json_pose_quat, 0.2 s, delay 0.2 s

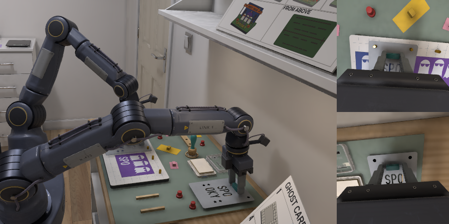R 692 -276 36, 14 0 -99, -1 -100 0, 46. L 463 60 43, 26 0 -97, -1 -100 0, 31. Base. Camera 185 -1009 626, 31 87 -39, 95 -31 7
{"right": {"position": [0.692, -0.276, 0.036], "rotation": [0.002, 0.997, -0.004, 0.071], "gripper": 0.046}, "left": {"position": [0.463, 0.060, 0.043], "rotation": [0.001, -0.991, 0.004, -0.131], "gripper": 0.031}, "base": [0.000, 0.000, 0.000]}

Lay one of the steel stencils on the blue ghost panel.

{"right": {"position": [0.692, -0.276, 0.034], "rotation": [0.001, 0.997, -0.004, 0.071]}, "left": {"position": [0.463, 0.059, 0.040], "gripper": 0.022}}
